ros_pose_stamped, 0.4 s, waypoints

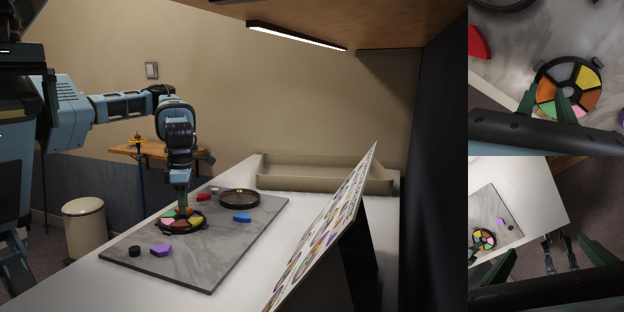R 464 27 1119, 0 0 -100, 0 -100 0, 110. L 389 426 820, 1 0 -100, 67 -75 0, 32. Base. Camera 1040 -140 1200, -61 75 -26, 78 63 -1
right_pose: {position: {x: 0.4636, y: 0.0272, z: 1.1194}, orientation: {x: -1.000, y: 0.000, z: 0.000, w: 0.000}}
right_gripper: {position: 0.1100}
left_pose: {position: {x: 0.3888, y: 0.4257, z: 0.8202}, orientation: {x: -0.934, y: -0.356, z: -0.004, w: 0.001}}
left_gripper: {position: 0.0318}
base: {forward: 0.0000, left: 0.0000, turn_left: 0.000}

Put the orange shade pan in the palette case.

right_pose: {position: {x: 0.4637, y: 0.0272, z: 1.1193}, orientation: {x: -1.000, y: 0.001, z: 0.000, w: 0.000}}
left_pose: {position: {x: 0.3887, y: 0.4257, z: 0.8162}, orientation: {x: -0.935, y: -0.356, z: -0.004, w: 0.000}}
left_gripper: {position: 0.0288}
base: {forward: -0.0008, left: 0.0002, turn_left: 0.000}
